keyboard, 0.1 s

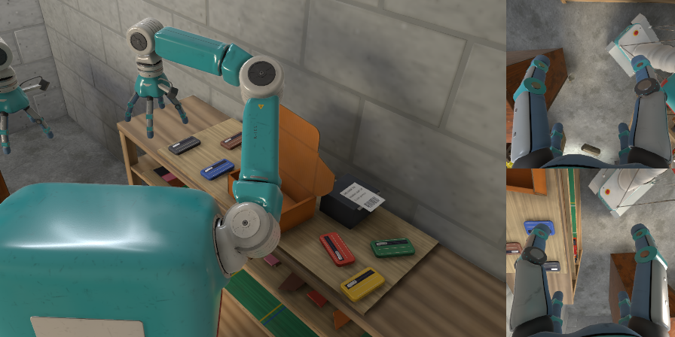R -230 579 973, 0 100 0, -100 0 3, 126, tips 0 -73 123, 72 0 123, 0 72 123, -72 0 123. L -566 609 936, 0 100 0, 100 0 -3, 126, tips 0 73 123, 73 0 123, 0 -73 123, -73 0 123. Base. Camera 853, 2 60 80, 100 -3 0

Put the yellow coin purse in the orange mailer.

R> r1 s1 L> s1 B 2 1 -1.7
